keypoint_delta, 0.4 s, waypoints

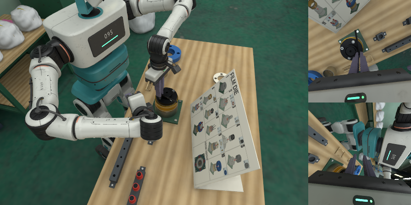R -112 591 474, -36 50 79, -21 -86 45, 26. L 7 665 570, 1 100 0, -57 0 -82, 5. Base. Camera 824, -2 79 61, 100 3 0

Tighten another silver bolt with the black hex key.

R500500500 L501501500494500522505500480 B500500500
